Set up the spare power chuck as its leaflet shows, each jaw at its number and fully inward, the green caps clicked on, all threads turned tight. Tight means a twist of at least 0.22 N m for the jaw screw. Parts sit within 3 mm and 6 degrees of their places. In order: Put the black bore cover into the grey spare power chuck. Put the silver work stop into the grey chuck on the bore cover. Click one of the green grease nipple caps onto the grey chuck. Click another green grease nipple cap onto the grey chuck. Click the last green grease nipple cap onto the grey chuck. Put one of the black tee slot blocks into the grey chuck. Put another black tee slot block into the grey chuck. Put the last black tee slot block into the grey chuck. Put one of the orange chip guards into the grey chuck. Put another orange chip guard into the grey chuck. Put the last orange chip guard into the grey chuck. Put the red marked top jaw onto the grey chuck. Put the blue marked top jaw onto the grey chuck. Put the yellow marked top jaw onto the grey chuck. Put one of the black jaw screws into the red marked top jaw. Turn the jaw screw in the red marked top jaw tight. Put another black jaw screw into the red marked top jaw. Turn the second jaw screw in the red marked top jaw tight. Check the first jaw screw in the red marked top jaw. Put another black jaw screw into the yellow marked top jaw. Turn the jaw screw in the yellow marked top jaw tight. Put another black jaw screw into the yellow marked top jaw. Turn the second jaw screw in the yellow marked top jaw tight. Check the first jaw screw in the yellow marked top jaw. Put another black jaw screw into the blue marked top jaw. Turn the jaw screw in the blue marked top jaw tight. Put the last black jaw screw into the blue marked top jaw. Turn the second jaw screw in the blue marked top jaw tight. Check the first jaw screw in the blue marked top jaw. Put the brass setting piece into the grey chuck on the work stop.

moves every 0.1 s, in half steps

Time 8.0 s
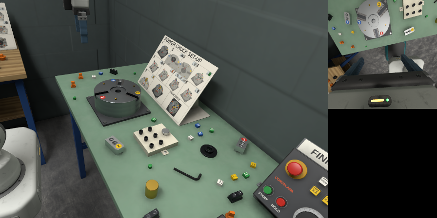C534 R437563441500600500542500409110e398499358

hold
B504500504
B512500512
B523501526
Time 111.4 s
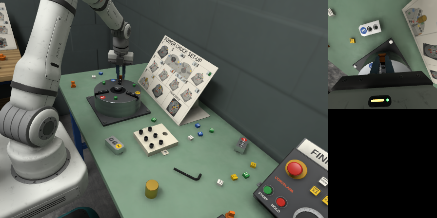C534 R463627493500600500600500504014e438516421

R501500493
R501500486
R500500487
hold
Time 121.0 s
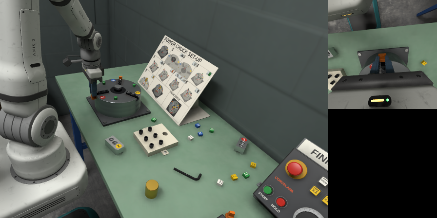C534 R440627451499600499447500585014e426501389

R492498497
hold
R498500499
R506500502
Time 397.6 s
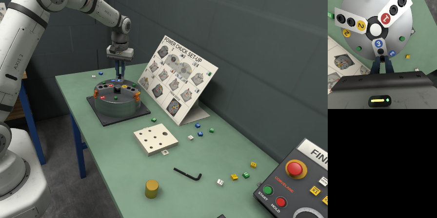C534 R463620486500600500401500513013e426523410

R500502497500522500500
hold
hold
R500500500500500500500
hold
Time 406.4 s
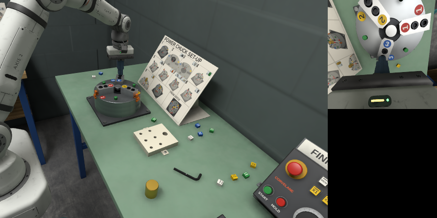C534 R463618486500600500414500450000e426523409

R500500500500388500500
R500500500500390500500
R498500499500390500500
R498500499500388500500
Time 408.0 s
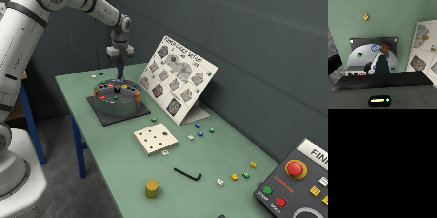C534 R463618486500600500574500567000e426523409

R500498500500390500500
R500500500500390500500
R500500500500388500500
R500500500500388500500
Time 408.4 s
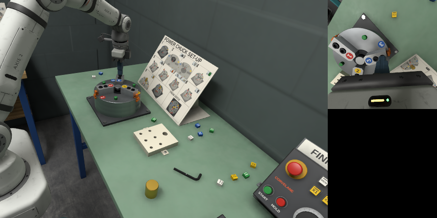C534 R463618486500600500501500600000e426523409

R500500500500390500500
R498500499500390500500
R500500500500396500500
R500510500500436500500
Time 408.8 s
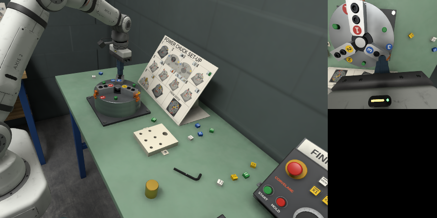C534 R463618486500600500428500569000e426523409

R500520500500484500500
R500518500500542500500
R500518500500588500500
R500518500500610500500
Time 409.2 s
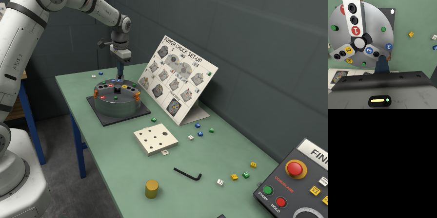C534 R463619486500600500445500584000e426523410

R500520500499614502500
R500520500499614502500
R500518500499614502500
R500518500499614502500
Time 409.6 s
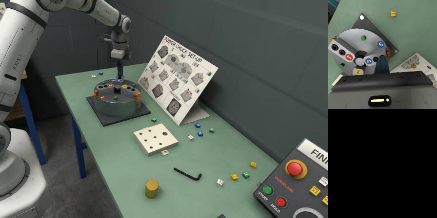C534 R463619486500600500525500597000e426523410

R500518500499612502500
R500520500500612500500
R500520500500614500500
R499520502499614502500
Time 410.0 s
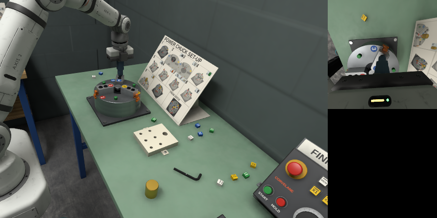C534 R463619486501600501588499547000e426523409

R502520501499614502500
R502520501499614502500
R502520501500614503500
R502520501502614501500
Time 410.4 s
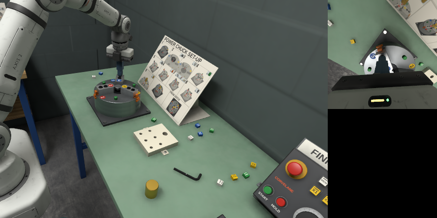C534 R463619486500600500594500466000e426523409

R502520501500614500500
R502520501499612502500
R502520501499612502500
R502520501500614500500
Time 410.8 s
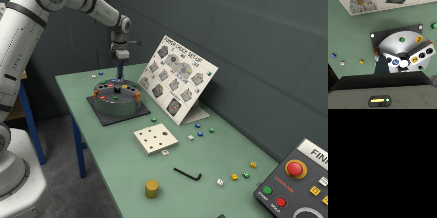C534 R463619486500600500538500407000e426523409

R502520501500614500500
R503520500499614502500
R503520500499614502500
R503520500500614500500
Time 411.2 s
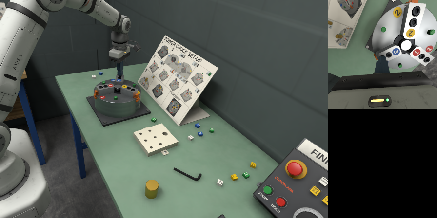C534 R463619486500600500457500410000e426523410

R503520500500614500500
R501520498499612502500
R501520498499612502500
R501520498499614502500
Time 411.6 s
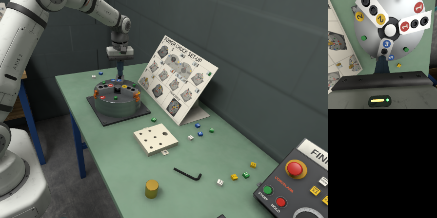C534 R463619486500600500404500471000e426523410

R501520498499606502500
R501518498500568500500
hold
R501518498497506500500
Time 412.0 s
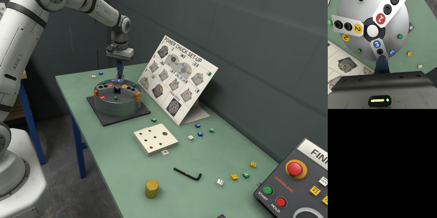C534 R463619486501600501402500521000e426523409

hold
hold
R501508498
R501498498500494500500
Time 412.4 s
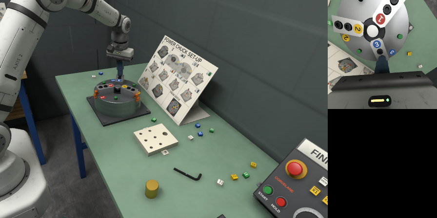C534 R463619486500600500402500521000e426523410

R501494498500456500500
R500496500500414500500
R499498502500394500500
R500500500500390500500
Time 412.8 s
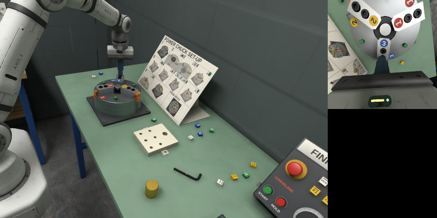C534 R463618486500600500405500468000e426523409

R500500497500388500500
R498500499500388500500
R499500502500390500500
R500500500500390500500
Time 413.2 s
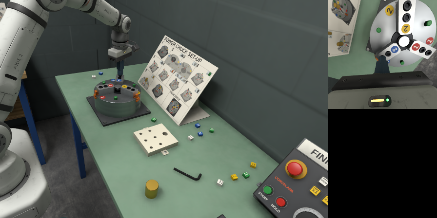C534 R463618486500600500460500408000e426523409

R500500500500388500500
R500500500501388498500
R500500500501390498500
R500500500498390499500
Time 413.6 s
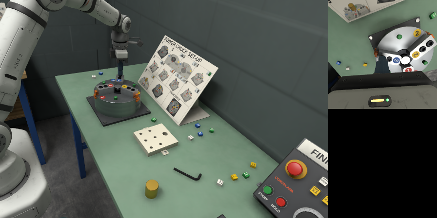C534 R463618486500600501541501409000e426523409

R500500500498390499500
R500500500500388500500
R500498497500388500500
R501500498500390500500
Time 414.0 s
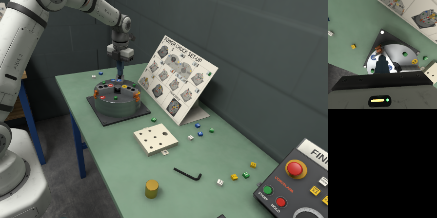C534 R463618486500600500595500469000e426523409

R500500500498390499500
R500500500498390499500
R497500500500388500500
R500500500500388500500
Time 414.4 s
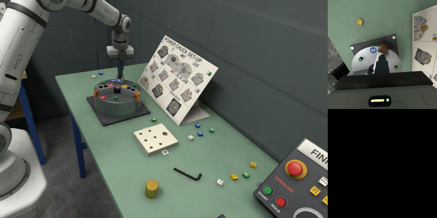C534 R463618486500600500587500550000e426523409

R500500500500390500500
R500500500500390500500
R500500500500390500500
R500500500500390500500
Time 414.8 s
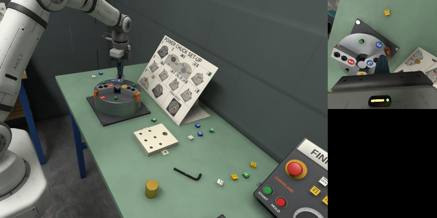C534 R463618486500600500522500598000e426523409

R500500500501388498500
R500500500501388498500
R498498499500390500500
R500500500500398500500
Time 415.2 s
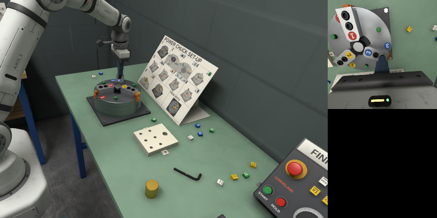C534 R463618486500600500442500582000e426523409

R500512500500436500500
R501522498500484500500
R500518500500542500500
R500520500499588502500
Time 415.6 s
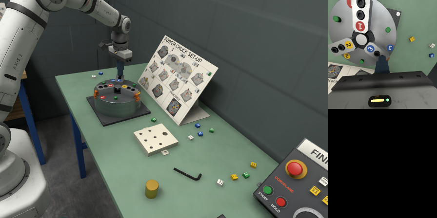C534 R463619486500600501430500572000e426523410

R500520500499608502500
R500520500499614502500
R500520500499614502500
R500520500499614502500
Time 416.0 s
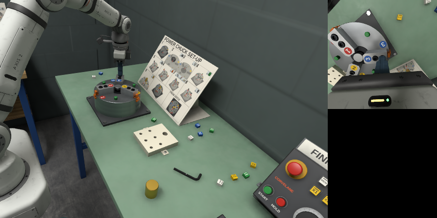C534 R463619486500600501504499600000e426523410

R500520500499614502500
R500520500499614502500
R500520500499614502500
R499520502499612502500
